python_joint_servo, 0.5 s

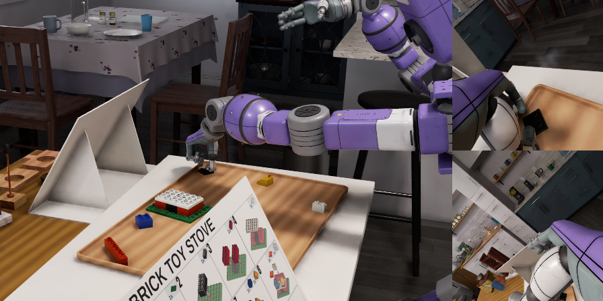R joints 77 71 3 116 -83 62 -91, 496 -248 417, 28 94 -21, 94 -31 -12, 96, tips 15 -12 123, 21 106 124, 4 106 125, -13 107 122. L joints 113 -2 -81 37 77 -50 0, 706 -75 15, -1 0 -100, -79 62 1, 11, tips 17 -28 106, 18 -66 107, 6 -43 74, -10 -40 66. Torso joints 323. Base. Camera 190 1570 680, 25 -91 -33, -96 -28 3
right.servo_j([1.340, 1.248, 0.048, 2.016, -1.442, 1.085, -1.582])
right.gripper.move(0.096)
right.move_thumb(0.015, -0.012, 0.123)
right.move_index(0.021, 0.106, 0.124)
right.move_middle(0.004, 0.106, 0.125)
right.move_ring(-0.013, 0.107, 0.122)
left.servo_j([1.965, -0.028, -1.422, 0.640, 1.341, -0.872, -0.002])
left.gripper.move(0.011)
left.move_thumb(0.017, -0.028, 0.106)
left.move_index(0.018, -0.066, 0.107)
left.move_middle(0.006, -0.043, 0.074)
left.move_ring(-0.010, -0.040, 0.066)
torso.move(0.323)
base.move(0.000, 0.000, 0.000)

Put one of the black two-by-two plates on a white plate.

left.servo_j([1.956, -0.025, -1.426, 0.650, 1.331, -0.864, 0.009])
left.move_index(0.018, -0.065, 0.107)
left.move_middle(0.006, -0.044, 0.074)
